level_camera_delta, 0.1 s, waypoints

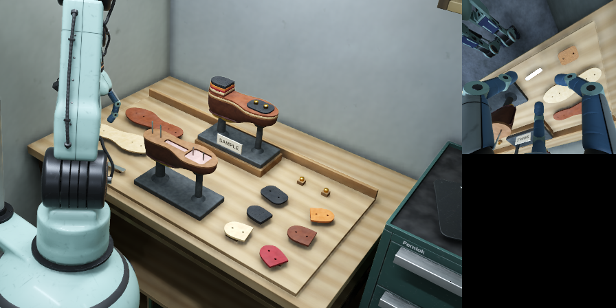R -312 783 1255, 0 100 -1, 9 1 100, 66, tips 0 -48 146, 33 19 147, -33 19 147. Base. Camera 962, 4 57 82, 100 -7 0

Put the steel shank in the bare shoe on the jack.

R530570500501532499482t500516500i494496500m506496500 B500501500
